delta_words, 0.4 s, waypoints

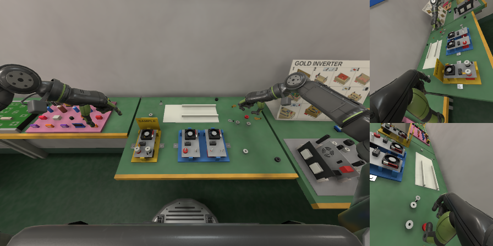R 323 454 453, -1 100 0, -87 -1 50, 18, tips 17 24 107, 17 70 108, 6 44 74, -10 40 66, -22 39 60. L -304 354 320, 0 100 0, -81 0 -58, 59, tips 15 4 124, 15 -97 125, 7 -44 74, -10 -40 66, -21 -39 59. Base. Head 0 50. Camera 501, 0 77 64, 100 0 0

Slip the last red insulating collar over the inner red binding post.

R right 18 down 22 away 11 tipaway 0 open 1t500500500i500500500m500500499r500500500l500500500 L right 0 tipaway 0 open 1t500501500i500500500m500500500r500500500l500500500 B500500500
